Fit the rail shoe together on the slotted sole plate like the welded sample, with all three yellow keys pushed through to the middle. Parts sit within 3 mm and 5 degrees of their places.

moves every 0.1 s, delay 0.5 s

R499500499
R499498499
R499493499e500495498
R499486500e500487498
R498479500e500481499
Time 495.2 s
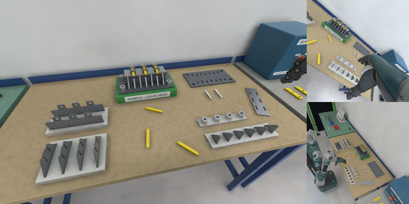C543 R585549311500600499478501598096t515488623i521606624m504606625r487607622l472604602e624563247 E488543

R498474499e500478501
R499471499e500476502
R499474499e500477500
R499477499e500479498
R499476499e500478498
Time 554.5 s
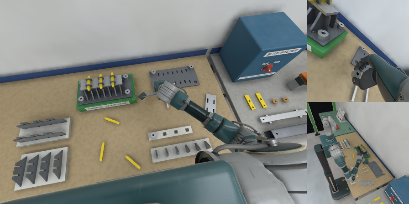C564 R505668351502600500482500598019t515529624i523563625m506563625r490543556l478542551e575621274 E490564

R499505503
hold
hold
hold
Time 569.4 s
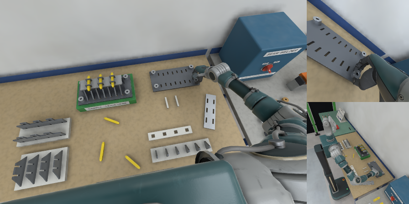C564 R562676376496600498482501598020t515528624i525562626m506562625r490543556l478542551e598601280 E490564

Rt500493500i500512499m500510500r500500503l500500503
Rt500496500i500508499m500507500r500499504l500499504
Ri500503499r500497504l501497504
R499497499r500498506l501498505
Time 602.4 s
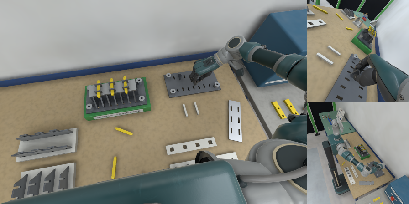C564 R552648359489599499402490480001t515539624i524555625m507555625r490542556l478542551e601572298 E490564

R499502500500500500500
hold
hold
hold
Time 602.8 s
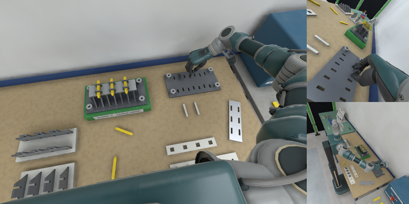C564 R550650371490599500402490480001t515539624i524555625m507555625r490542556l478542551e592575306 E490564

R499499498
hold
R500498497
hold
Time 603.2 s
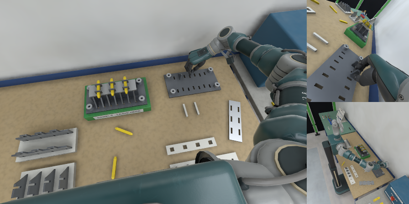C564 R549651372490599500403490480001t515539624i524555625m507555625r490543556l478542551e591576307 E490564

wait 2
R499500498502500500500
R500502497506500501500
R502503495509501501500
R503504494510501501500
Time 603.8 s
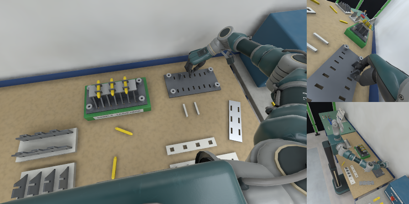C564 R550651372490599500402490480001t515539624i524555625m507555625r490543556l478542551e592576306 E490564

R502504495510501501500
R501504496509500501500
R501504497
R500503498
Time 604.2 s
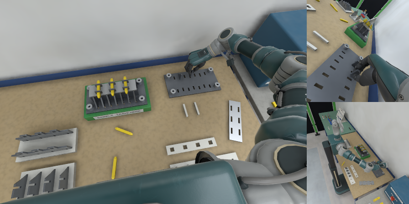C564 R550652371489599506403490480001t515539624i524555625m507555625r490543556l478542551e595576303 E490564

R498502498
R497501497
R498500497497500499500
R499500499493500499500
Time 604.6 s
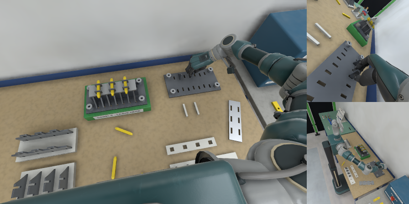C564 R551654371487598517403491479001t515539624i524555625m507555625r490543556l478542551e599576299 E490564

R498502503489500498500e480502519
R498503504485500497500
R498503504488500498500
R498504501494500499500
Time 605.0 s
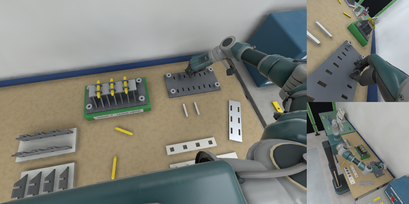C564 R550655370488598516403491480001t515539624i524555625m507555625r490543556l478542551e599577299 E490564

R499504498
R499502497
R499502498
hold
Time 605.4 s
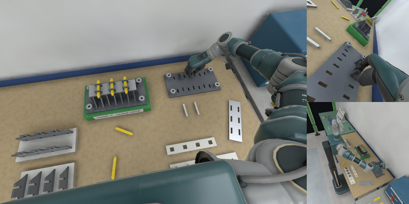C564 R550656372490600499402491481001t515539624i524555625m507555625r490543556l478542551e590578307 E490564

hold
R499499499
hold
hold
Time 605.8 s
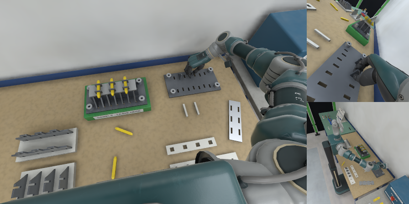C564 R550657372491600499402491481001t515539624i524555625m507555625r490543556l478542551e589579308 E490564

hold
R499499498
hold
hold
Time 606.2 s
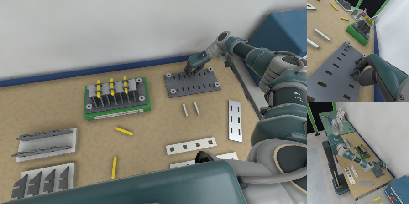C564 R550657372491600498402491481001t515539624i524555625m507555625r490543556l478542551e588579308 E490564

hold
Rt502513496i499494498
Rt501505498i499497499m499497498
Rt500499500i500501500m500501500
hold
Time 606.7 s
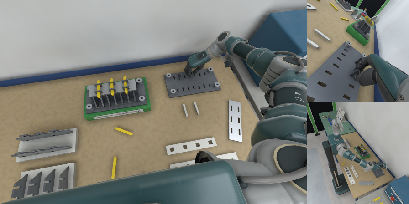C564 R550657372491600498402491481001t515539624i524555625m507555625r490543556l478542551e589579308 E490564

Rt500499500i500502500m500502500
Rt500498500i500502500m500502500
Rt500496500i500505500m500505500
Rt500495500i500505500m500506500r500498503l501498503
Rr500498506l500498505
Rm499502500r500499504l500499504
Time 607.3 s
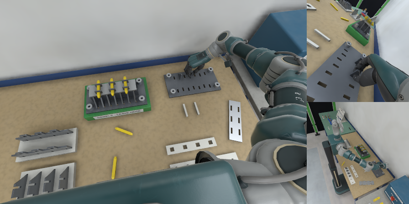C564 R550657372491600498402491481005t515537625i524556626m507556626r490543556l478542551e589579308 E490564

Rr500500503l500500502
R499495499r500500502l500500502
R499490498
R499482498r500500502
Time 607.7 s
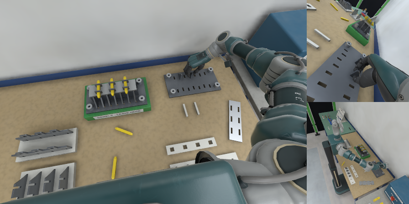C564 R550657372491600498402491481014t515532625i524561625m507562625r490541558l479540552e589579308 E490564

R499476497r500500502l501500502
R500475487r500500502
R501479473i500501500r500500502
R503487458l500500501
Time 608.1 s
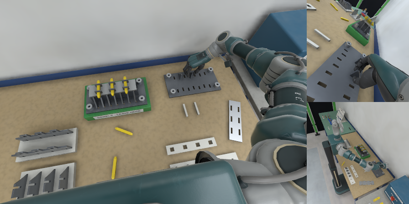C564 R550657372491600498402491481016t515531625i524562625m506563625r490541562l478540556e589578308 E490564

R504493449r500499501e534484466
R503497445
R503498444500501500500
R503498444
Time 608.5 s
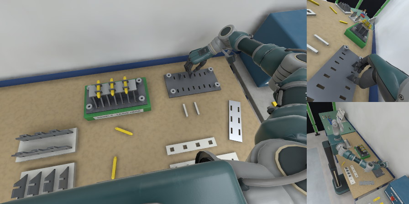C564 R550648369491600498402491481016t515531625i524562625m506563625r490541565l479539558e598573302 E490564

R504498444
R504498444
R504498444t500499500m500501500
R503498444
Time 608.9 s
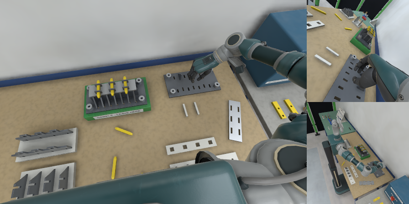C564 R552646352491600499402491481017t515531625i524563626m506563625r490540566l478539559e608568292 E490564

R503499443
R504499443
R504499443500499499500i500501500
R504498444
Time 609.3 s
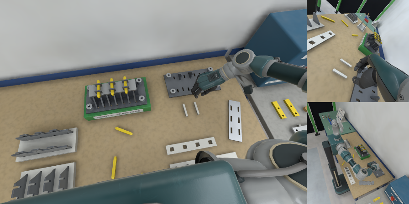C564 R554645326491600499402491483017t515531625i524563626m506563625r490540566l478539559e619559273 E490564

R503499444e503477470
R504499444e501478469
R504499444t500499500
R504499444
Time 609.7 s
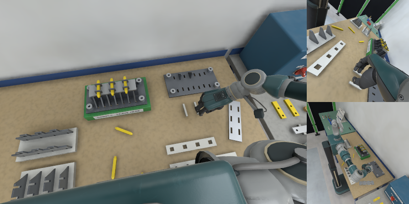C564 R556645304491600499402491483018t515530625i524563626m506564625r490540566l478539559e623549260 E490564

R503499446
R503500453499500499500
R503502461
R501506473
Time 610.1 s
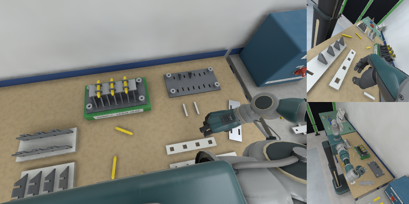C564 R558645282491600499402491482018t515530625i524564626m506564625r490540566l478539559e624539248 E490564

R500508483
R500507493
R500503498
hold
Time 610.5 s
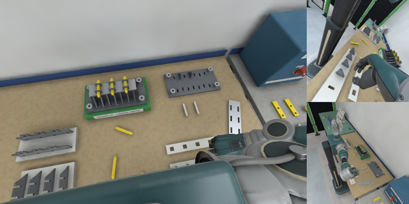C564 R559645264491600499402491483019t514529625i524564626m506564625r490540566l478539559e623533242 E490564

hold
hold
hold
R498500502
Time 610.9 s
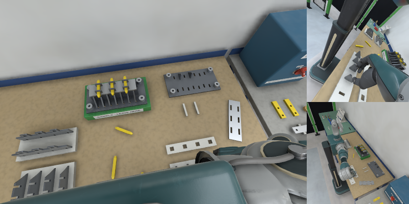C564 R560647256492600499402491483019t514529625i524564626m506564625r490540566l478539559e622532240 E490564

R498501502
hold
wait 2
R498505500
R498511499t501501500i500499500
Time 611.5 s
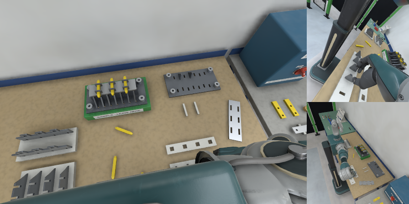C564 R560647256492600498402491483019t514529625i524564626m506564625r490540566l478539559e623533241 E490564

R498519499
R499523499t500502500m500499500
R499521500t500501500i500499500
R499515500
R498508500
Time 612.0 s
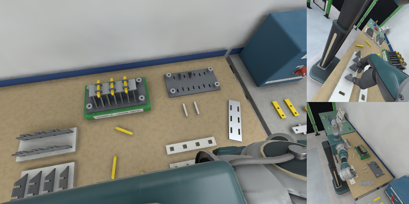C564 R560648256492600498402492483019t514529625i524564626m506564625r490540566l478539559e623533241 E490564

hold
hold
Rt500503500i500497500m500497500
Rt500505500i500495500m500495500
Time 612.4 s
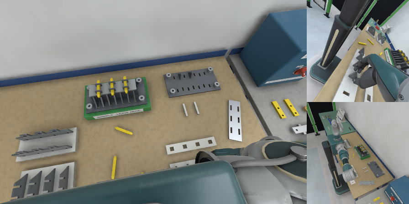C564 R560656256492600498402491483017t515531625i524563626m506563625r490540566l478539559e624540247 E490564

Rt500505500i500494500m500495500
Rt500505500i500494500m500495500
Rt500505500i500494500m500495500
Rt500505500i500494500m500495500
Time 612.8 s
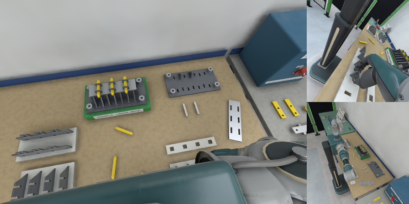C564 R560659256492600498402491483016t515531625i524562626m506562625r490540566l478539559e624542249 E490564

Rt500502499i500498499
Rt501508497i499496498m500498498
R499500500t501515495i498494497m500496497r500500497l501500498
Rt502519493i498492497m500494496
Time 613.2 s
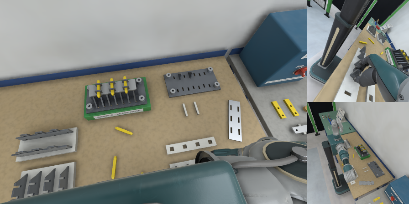C564 R560659256492600498402491483004t515537625i524555626m506556626r490540566l478539559e624542248 E490564

Rt502517494r500500497l501501497
Rt502517494i497491497m499492497r500500497
Rm499492496l500500498
Rr500500497l500500498
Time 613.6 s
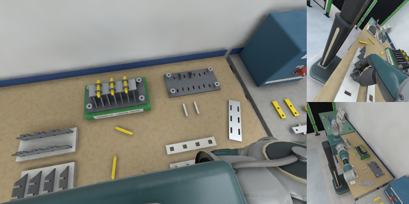C564 R560659256492600498402492483003t515537625i524554626m506554626r490540566l478539559e624542248 E490564

hold
Ri499491496r500501497l500501498
R499497500
R499494500
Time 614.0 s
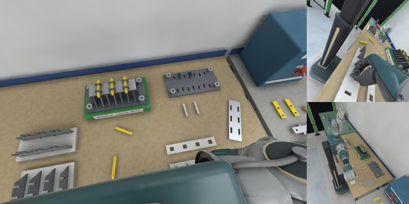C564 R560659256492600498402492483001t515538625i523554626m506554625r490540561l479540556e624542248 E490564

R498490500m499493497r500501498l500501498
R497487499
R497486500
R497488500r499501499
